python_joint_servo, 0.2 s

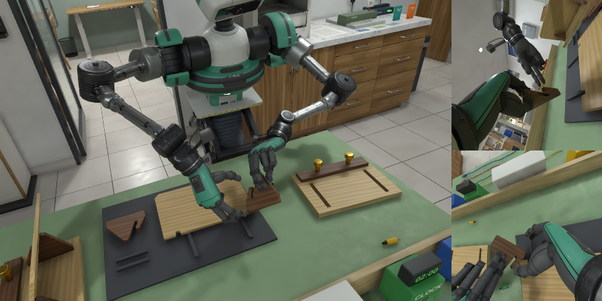R joints 113 55 -114 88 116 -45 66, 603 -174 138, -16 78 -60, 79 -27 -55, 77, tips 15 1 124, 24 93 126, 6 92 125, -10 40 66, -21 39 60. L joints 66 29 -74 103 -5 -29 32, 591 -97 138, 76 -24 -61, -20 80 -57, 5, tips 15 -35 124, 24 -55 126, 6 -55 125, -10 -43 56, -22 -42 51. Torso joints 193. Base. Camera 1160 -358 665, -80 23 -55, 33 94 -8
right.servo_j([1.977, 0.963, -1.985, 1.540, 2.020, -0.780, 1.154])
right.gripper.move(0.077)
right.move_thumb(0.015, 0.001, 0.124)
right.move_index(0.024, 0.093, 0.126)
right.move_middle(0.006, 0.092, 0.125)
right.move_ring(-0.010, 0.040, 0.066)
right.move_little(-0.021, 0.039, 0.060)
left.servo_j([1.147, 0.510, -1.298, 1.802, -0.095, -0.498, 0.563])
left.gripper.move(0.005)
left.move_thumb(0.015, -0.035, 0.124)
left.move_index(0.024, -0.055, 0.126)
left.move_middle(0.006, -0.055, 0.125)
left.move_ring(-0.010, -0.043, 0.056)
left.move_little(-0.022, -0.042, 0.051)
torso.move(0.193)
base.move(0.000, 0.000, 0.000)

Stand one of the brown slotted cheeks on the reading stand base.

right.servo_j([2.023, 0.980, -2.021, 1.592, 1.950, -0.745, 1.175])
right.gripper.move(0.071)
right.move_thumb(0.015, 0.003, 0.124)
right.move_index(0.024, 0.091, 0.126)
right.move_middle(0.006, 0.091, 0.125)
right.move_ring(-0.010, 0.041, 0.066)
right.move_little(-0.021, 0.039, 0.059)
left.servo_j([1.264, 0.565, -1.380, 1.812, 0.085, -0.473, 0.522])
left.gripper.move(0.000)
left.move_thumb(0.017, -0.053, 0.117)
left.move_index(0.021, -0.043, 0.121)
left.move_middle(0.006, -0.047, 0.121)
left.move_ring(-0.010, -0.042, 0.056)
